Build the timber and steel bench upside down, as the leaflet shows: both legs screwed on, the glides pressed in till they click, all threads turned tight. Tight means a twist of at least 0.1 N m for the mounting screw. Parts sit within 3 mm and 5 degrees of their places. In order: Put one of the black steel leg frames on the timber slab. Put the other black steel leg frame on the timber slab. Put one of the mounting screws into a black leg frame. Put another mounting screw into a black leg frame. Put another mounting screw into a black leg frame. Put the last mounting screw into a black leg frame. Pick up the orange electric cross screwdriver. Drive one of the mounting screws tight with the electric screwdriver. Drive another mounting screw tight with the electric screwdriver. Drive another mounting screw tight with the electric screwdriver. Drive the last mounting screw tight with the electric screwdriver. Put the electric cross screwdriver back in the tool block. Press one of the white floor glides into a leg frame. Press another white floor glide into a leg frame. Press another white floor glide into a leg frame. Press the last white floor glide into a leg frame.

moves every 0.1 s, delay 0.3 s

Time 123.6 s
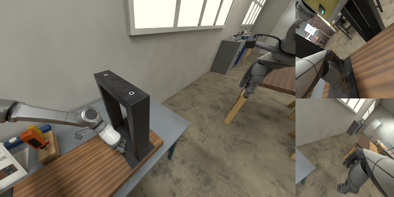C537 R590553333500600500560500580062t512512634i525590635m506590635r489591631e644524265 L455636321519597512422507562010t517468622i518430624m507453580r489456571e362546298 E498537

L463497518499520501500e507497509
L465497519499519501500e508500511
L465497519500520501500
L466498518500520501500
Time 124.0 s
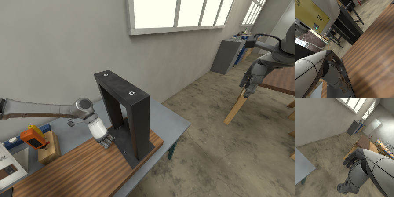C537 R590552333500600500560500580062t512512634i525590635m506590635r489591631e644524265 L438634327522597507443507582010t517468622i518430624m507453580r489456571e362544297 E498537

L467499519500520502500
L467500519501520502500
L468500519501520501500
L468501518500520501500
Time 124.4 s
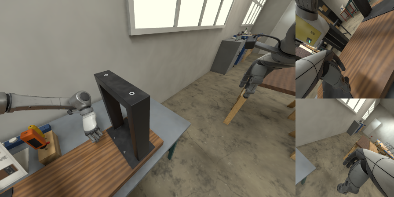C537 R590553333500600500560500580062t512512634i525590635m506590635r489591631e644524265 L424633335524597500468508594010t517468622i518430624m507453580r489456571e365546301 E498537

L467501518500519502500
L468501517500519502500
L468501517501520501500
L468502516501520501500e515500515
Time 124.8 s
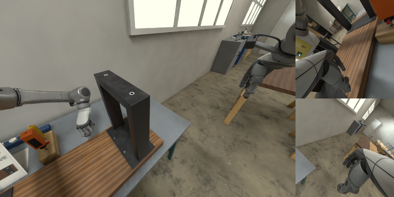C537 R590553333500600500560500580062t512512634i525590635m506590635r489591631e644524265 L410633343523597494497507600010t517468622i518430624m507453580r489456571e369547306 E498537

L467502515500520502500
L467502515501520502500
L466502514501520501500
L466502513501520501500
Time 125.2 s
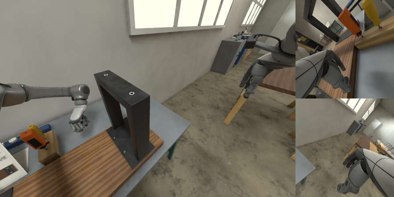C537 R590553333500600500560500580062t512512634i525590635m506590635r489591631e644524265 L396633350520597488525507597010t517468622i518430624m507453580r489456571e374546311 E498537

L466502512501520501500
L465503511501520501500
L464503509500520501500
L464503508500520502500
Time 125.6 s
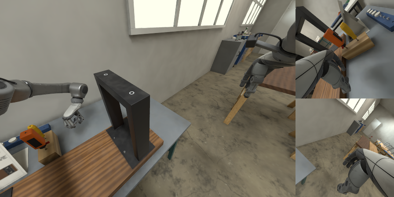C537 R590553333500600500560500580062t512512634i525590635m506590635r489591631e644524265 L381634356516597483551506586010t517468622i518430624m507453580r489456571e376546313 E498537

L464503507501520502500
L463504507501521501500
L462504505501520501500
L461504504501520501500
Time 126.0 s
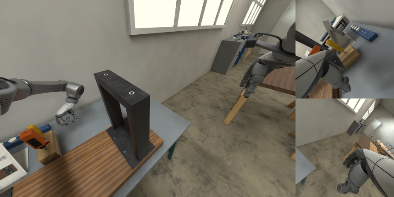C537 R590553333500600500560500580062t512512634i525590635m506590635r489591631e644524265 L366636360510597479573507568010t517468622i518430624m507453580r489456571e376546312 E498537

L461503502501520501500
L460503501501520501500
L459504499501520501500
L459504498501520501500
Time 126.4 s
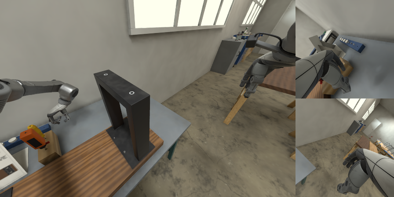C537 R590553333500600500560500580062t512512634i525590635m506590635r489591631e644524265 L350637362504597477590506543010t517468622i518430624m507453580r489456571e373546309 E498537

L458504497501520500500e488498486
L457504495501520500500
L456504493501520501500
L456503492501520501500
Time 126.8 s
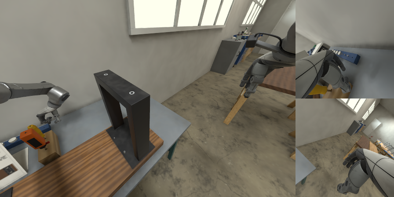C537 R590553333500600500560500580062t512512634i525590635m506590635r489591631e644524265 L332639362498597477598506516010t517468622i518430624m507453580r489456571e367545303 E498537

L460503492501518501500
L466502492501515501500
L475502494501511500500
L483501496502508500500
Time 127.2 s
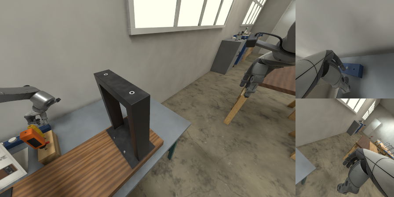C537 R590552333500600500560500580062t512512634i525590635m506590635r489591631e644524265 L314641360492597479599506488010t517468622i518430624m507453580r489456571e361545295 E498537

L492500497
hold
hold
hold
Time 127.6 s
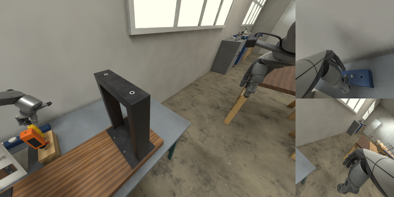C537 R590552333500600500560500580062t512512634i525590635m506590635r489591631e644524265 L304642358489598481596506474010t517468622i518430624m507453580r489456571e358546291 E498537

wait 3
L501498500
hold
hold
L501499499
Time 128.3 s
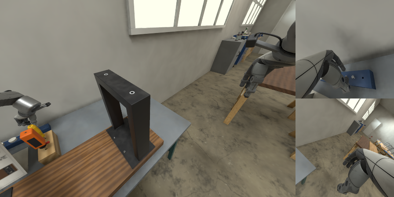C537 R590552333500600500560500580062t512512634i525590635m506590635r489591631e644524265 L304642358488598482596506474010t517468622i518430624m507453580r489456571e358546291 E498537

L501500499
L501504499
L501509498
L501514498
L501518498
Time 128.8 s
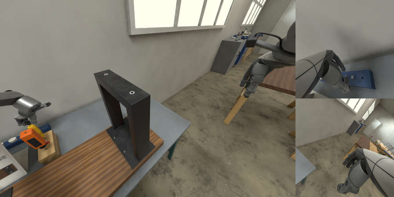C537 R590552333500600500560500580062t512512634i525590635m506590635r489591631e644524265 L304643358488598482596506474010t517468622i518430624m507453580r489456571e358547292 E498537

L501516499
L501512499
L501506499
L501503499
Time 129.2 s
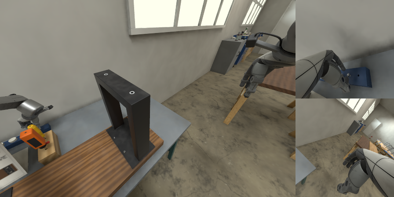C537 R590552333500600500560500580062t512512634i525590635m506590635r489591631e644524265 L304650358489598481596506474010t517468622i518430624m507453580r489456571e359551293 E498537

L501501499
hold
hold
Lt500497500i500504499
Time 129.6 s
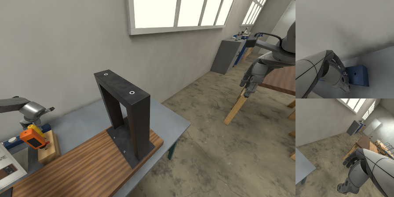C537 R590552333500600500560500580062t512512634i525590635m506590635r489591631e644524265 L304652358488598482596506474010t517468622i518430624m507453580r489456571e359553294 E498537

Lt501496500i501506499
Li501506500
Lt501496500i501505500
L500499499t500496500i500505500
Lt500496500i500505500
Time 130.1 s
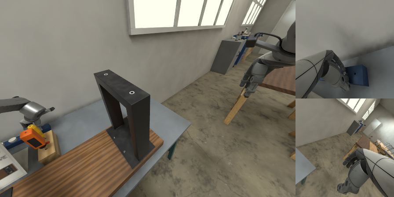C537 R590552333500600500560500580062t512512634i525590635m506590635r489591631e644524265 L304652358488598482596506474004t517465622i519435624m507453580r489456571e359553294 E498537

Lt500501500i500501500
Lt500498499i501503498m500500499r500500499
Lt500496498i501504497m500500496r500500497
Lt500495499
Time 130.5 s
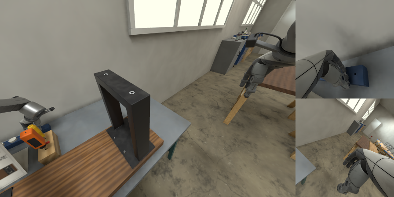C537 R590552333500600500560500580062t512512634i525590635m506590635r489591631e644524265 L304652358488598482596507474000t518462622i519438624m507453580r489456571e359553294 E498537

Lm500500496r500500497
L501497499t500498500i500502500m500500497r500500497
L500496499m500500497r500500497
L500495499r500499498
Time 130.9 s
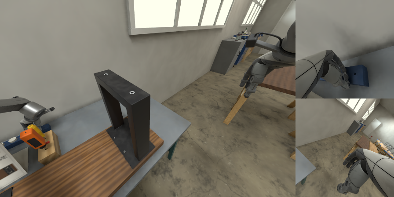C537 R590552333500600500560500580062t512512634i525590635m506590635r489591631e644524265 L304652358488598482596506474000t518462622i519439623m507453576r489456568e359553294 E498537

L501493499
L501491499t500498499
L500488499
L500485499
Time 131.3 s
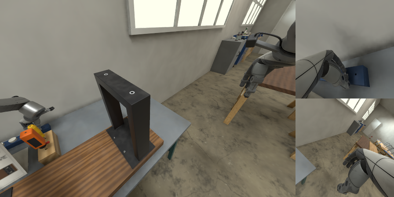C537 R590552333500600500560500580062t512512634i525590635m506590635r489591631e644524265 L304651358488598482596506473000t518462622i519438624m507453573r489456565e359552293 E498537

L501485499
L501487499
L500491500
hold
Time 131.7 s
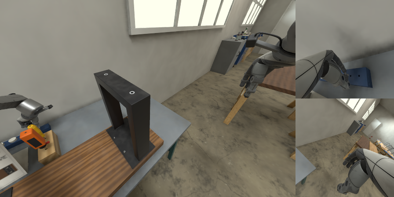C537 R590552333500600500560500580062t512512634i525590635m506590635r489591631e644524265 L304646358488598482596507473000t518462622i519439624m507453573r489455565e358548292 E498537

L501498499
hold
hold
hold
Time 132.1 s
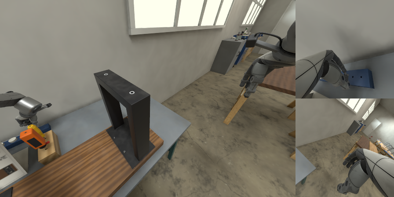C537 R590552333500600500560500580062t512512634i525590635m506590635r489591631e644524265 L304644358488598482596506474000t518462622i519439624m507453573r489455565e358547291 E498537

L505495496500499500500
L508491493500497500500
L509490493500497500500
L508491493500497500500
hold
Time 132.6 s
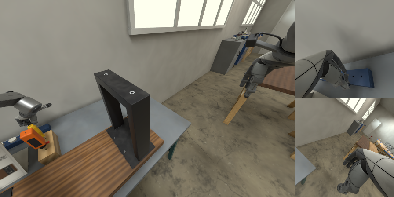C537 R590552333500600500560500580062t512512634i525590635m506590635r489591631e644524265 L305643357489598482596506475000t518462622i519439624m507453573r489455565e358545290 E498537

L502497498
hold
hold
hold
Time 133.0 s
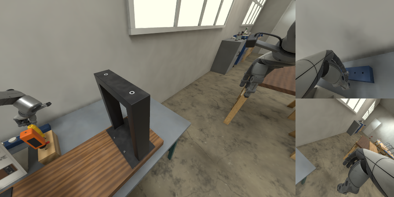C537 R590552333500600500560500580062t512512634i525590635m506590635r489591631e644524265 L308640355489598481597507478000t518462622i519439624m507453573r489455565e357543289 E498537

R501496499e500496499 L501496499e503497505
R501491499e500490499 L501490499e503491505
R501485498e500486501 L501483500e502487504
R500480498e500484503 L500479499e501484502
R500479499e500484504 L500479499e500484501
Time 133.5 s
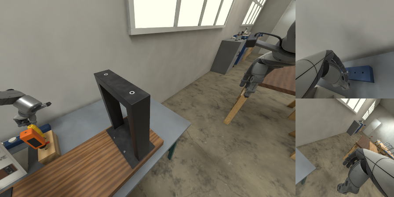C537 R590552333500600500560500580062t512512634i525590635m506590635r489591631e644523265 L308640355489598481597506478000t518462622i519439624m507453573r489455565e358541289 E498537

R501479499e500484503 L500479499e500483501
R501481499e500483502 L501481499e501484502
R501483499e500484502 L501482499e501485502
R500483499e500484502 L500482499e501485502
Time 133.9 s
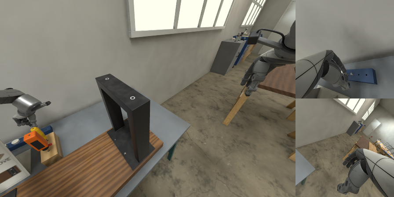C537 R590551333500600500560500580062t512512634i525590635m506590635r489591631e644523265 L308638355489598481597506478000t518462622i519439624m507453573r489455565e357540289 E498537

R500484499e500485502 L500483499e501486502
R501485499e501486502 L501484499e501487502
R501484499e501485502 L501483499e501486503
R501482498e500483502 L501481499e501484503
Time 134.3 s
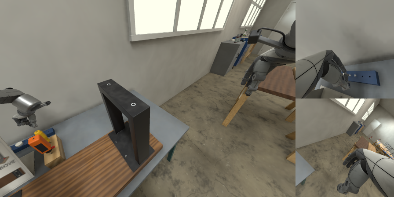C537 R590550333500600500560500580062t512512634i525590635m506590635r489591631e644522265 L308638355489598481597506478000t518462622i519439624m507453573r489455565e357540289 E498537

R501482498e500483501 L501480499e501484502
R501484499e500484502 L500482498e501486502
R500483499e500485503 L500483498e501486503
R500483499e500485503 L500483499e501486503
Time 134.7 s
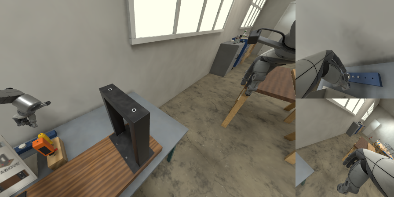C537 R590550333500600500560500580062t512512634i525590635m506590635r489591631e644523265 L308638355489598481597506478000t518462622i519439624m507453573r489455565e357540289 E498537

R501483499e500485502 L501482500e501486503
R501485499e501485501 L501484499e501487503
R501484498e501485502 L501483499e501487503
R501482498e500483502 L501481499e501485503
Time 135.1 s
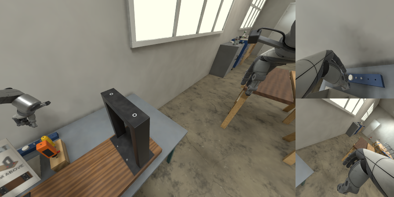C537 R590550333500600500560500580062t512512634i525590635m506590635r489591631e644522265 L308638355489598481597506478000t518462622i519439624m507453573r489455565e357540289 E498537

R501482499e500483502 L501481499e501485503
R500483499e500484502 L501482499e501485502
R500484499e500485502 L500483498e500486503
R501488499e501486501 L500487499e501489504
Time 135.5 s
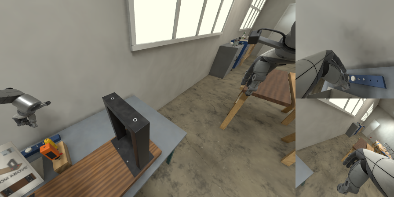C537 R590550333500600500560500580062t512512634i525590635m506590635r489591631e644522265 L308638355489598481597506478000t518462622i519439624m507453573r489455565e357540289 E498537

R501494499e501490500 L501493499e501493506
Re501495501 Le501498504
hold
hold
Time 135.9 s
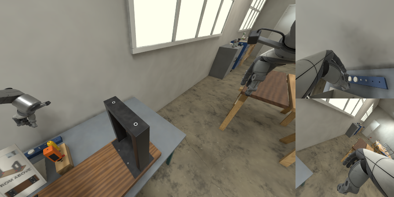C537 R590552333500600500560500580062t512512634i525590635m506590635r489591631e644523265 L308639355489598481597506478000t518462622i519439624m507453573r489455565e358541289 E498537

hold
L507494495500497500500
L515490490500495500500
L523486485500493500500
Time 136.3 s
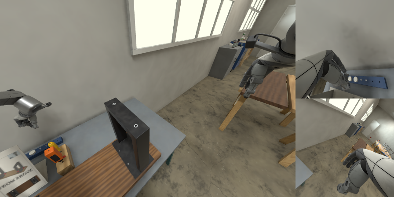C537 R590553333500600500560500580062t512512634i525590635m506590635r489591631e644524264 L308640355489598481597506478000t518462622i519439624m507453573r489455565e358542289 E498537

L530484480500490500500
L537483475499487500500t499497499i500503498
L540484471499486500500t500497499i501504498r500500499
L541487469499485499500t499496499m500499499
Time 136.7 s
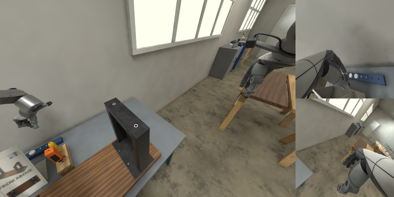C537 R590553333500600500560500580062t512512634i525590635m506590635r489591631e644524264 L315637351491598481599507486000t518462622i519439624m507453573r489455565e357536286 E498537

L540492467499485499500t500496499i501504498m500499498r500499498
L539497464498485499500t499496499m500499498r500499498
L538501463498485499500t499496499m500500498e496502492
L536506461499485499500t499496499r500500499
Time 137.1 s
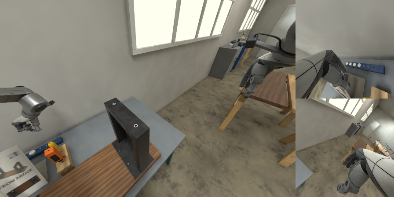C537 R590553333500600500560500580062t512512634i525590635m506590635r489591631e644524265 L332631339495598480600507506000t518462622i519439623m507453573r489455565e355530280 E498537

L534511460499485499500t499496499
L530515460498486499500t499496499m500500499
L527520459498486499500t499496499
L524523458499487500500t499496499
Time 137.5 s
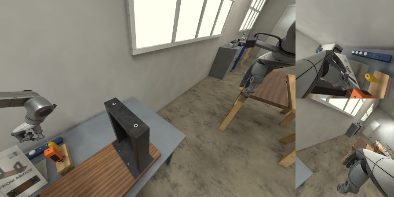C537 R590552333500600500560500580062t512512634i525590635m506590635r489591631e644524265 L347632323499598480596507527000t518462622i519439623m507452570r489455563e353531276 E498537

L521526458499489500500t499495499r500499499
L517529458499490499500t499495499
L514530459500490499500t499495498e498513502
L510531460500491499500t499496498
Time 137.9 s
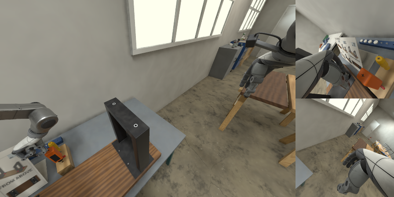C537 R590552333500600500560500580062t512512634i525590635m506590635r489591631e644524265 L358641306503598479589507545000t518462622i519439623m507452570r489455562e351535274 E498537

L508533460499493499500t499496498
L504535460499494499500t499496499e495524496
L500534461500495500500t499496499i500504499
R500499498 L497534461501496500500t499496499
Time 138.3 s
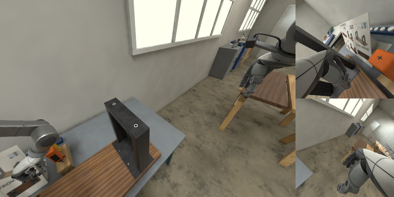C537 R590553333500600500560500580062t512512634i525590635m506590635r489591631e644524265 L364655289506598479582507556000t518461622i519439623m507452570r489454562e350542275 E498537

L495534463500497499500t500496498
L493531468500497499500t500495498i501505498
L493525473t500495499
L494518480t499495499
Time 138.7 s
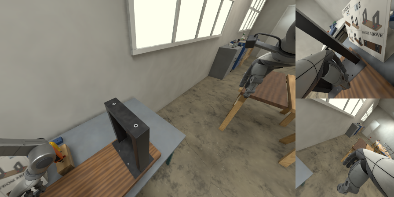C537 R590553333500600500560500580062t512512634i525590635m506590635r489591631e644524265 L364671273507598479578507562000t518462622i519439624m507452570r489454562e349551273 E498537

L496511487t500495499
L498505493t500495498
Lt500496498i501504498
Lt499498499i500503499m500500501r500501501
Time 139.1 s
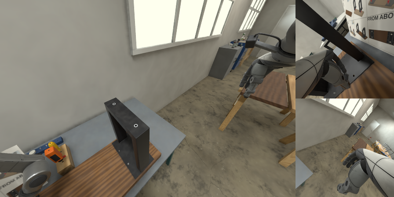C537 R590553333500600500560500580062t512512634i525590635m506590635r489591631e644524265 L361681263509597479577507563000t518461622i519439624m507452570r489454562e348557273 E498537

Lt499498499m500500502r500501502
L500500500t499497500m500500503r500501503
L499502501t499497499
L499505501t499497499
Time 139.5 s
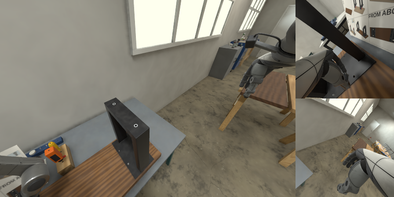C537 R590553333500600500560500580062t512512634i525590635m506590635r489591631e644524265 L361682262509597479577507563000t518462622i519439624m507452570r489454562e348557273 E498537

L499508502t499497499
L499509502t499497499m499500501
L499508501t499497499
L500507500t499497499
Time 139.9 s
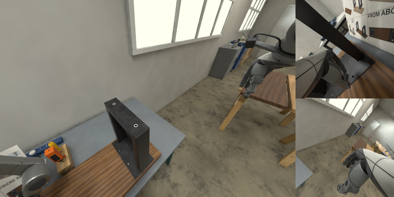C537 R590553333500600500560500580062t512512634i525590635m506590635r489591631e644524265 L360684262509597479577507563000t518462622i519439624m507452572r489455565e349559274 E498537

L500505499t499497499
L500504498t499497499
L500503497t499497499
L500503497t499497499
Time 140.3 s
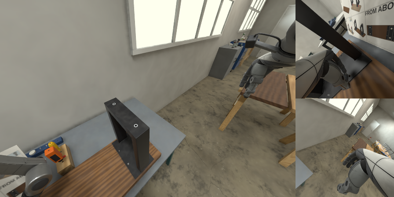C537 R590553333500600500560500580062t512512634i525590635m506590635r489591631e644524265 L360687263509597479577507563000t518462622i519439624m507453573r489455565e349562275 E498537

L500503497t499497499
L500503498t499497499
L500502499t499497499
L500502500t499497499
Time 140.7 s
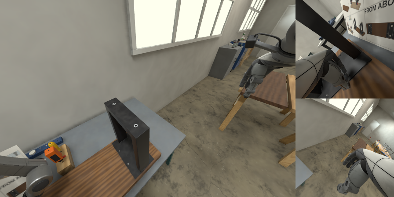C537 R590553333500600500560500580062t512512634i525590635m506590635r489591631e644524265 L360689262509597479577507563000t518462622i519439624m507453573r489455565e349563275 E498537

L501502500t499497499
Lt499497499
L500500499t499497499
Lt499498499i501504498
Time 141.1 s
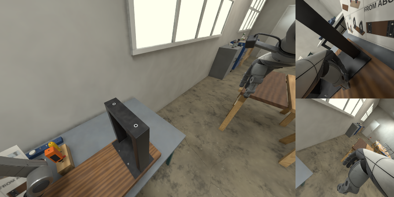C537 R590553333500600500560500580062t512512634i525590635m506590635r489591631e644524265 L360691262509597479577507563000t518462622i519439624m507453573r489455565e350565276 E498537

Lt499498499
Lt499498499
Lt499498500i500502499
Lt500499500i500501500
